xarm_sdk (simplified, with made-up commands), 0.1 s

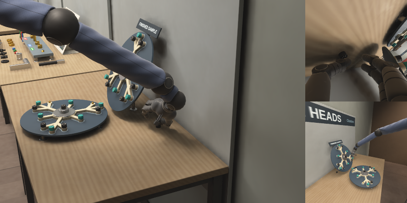R 739 -773 48, 39 70 -60, -34 72 61, 28, tips 0 -25 176, 15 25 178, -15 26 178. Base. Camera -595 -1781 822, 73 56 -39, 60 -80 -2
arm.set_servo_cartesian([738.5, -773.2, 48.1, 134.6, 31.5, 177.8])
arm.set_gripper_position(158)
arm.move_thumb(0.0, -25.2, 176.0)
arm.move_index(15.2, 25.4, 178.1)
arm.move_middle(-15.2, 25.6, 178.3)
base.move(0.0, 0.0, 0.0)

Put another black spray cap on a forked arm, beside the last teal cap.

arm.set_servo_cartesian([719.4, -792.7, 45.6, 134.6, 30.7, 177.6])
arm.set_gripper_position(248)
arm.move_thumb(0.0, -41.2, 179.7)
arm.move_index(15.2, 26.0, 177.7)
arm.move_middle(-15.2, 26.0, 178.4)
